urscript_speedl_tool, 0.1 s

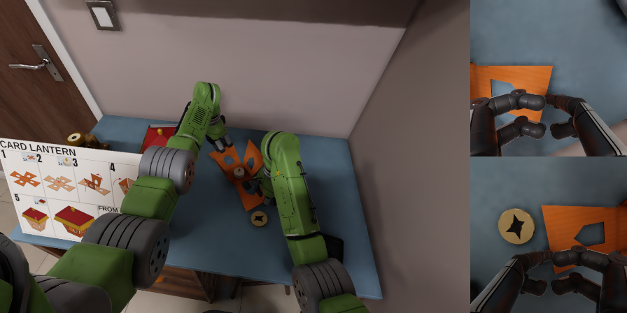R 100 669 371, -4 100 -3, -35 1 94, 0, tips 0 0 147, 18 11 108, -18 11 108, -18 -11 108. L -66 669 610, 9 99 8, -65 0 76, 0, tips 0 0 147, 18 -11 108, -18 -11 108, -18 11 108. Base. Camera 1468, 0 77 64, 100 0 0

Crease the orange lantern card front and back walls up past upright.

speedl(in_tool([0.004, 0.028, -0.020, 0.00, 0.00, 0.00]), a=5) # right
rq_move(255) # right
set_thumb([0.000, 0.000, 0.000]) # right
set_index([0.000, 0.000, 0.000]) # right
set_middle([0.000, 0.000, 0.000]) # right
set_ring([0.000, 0.000, 0.000]) # right
speedl(in_tool([0.002, -0.024, -0.022, 0.00, 0.00, 0.00]), a=5) # left
rq_move(255) # left
set_thumb([0.000, 0.000, 0.000]) # left
set_index([0.000, 0.000, 0.000]) # left
set_middle([0.000, 0.000, 0.000]) # left
set_ring([0.000, 0.000, 0.000]) # left
set_base([0.000, 0.000, 0.00])
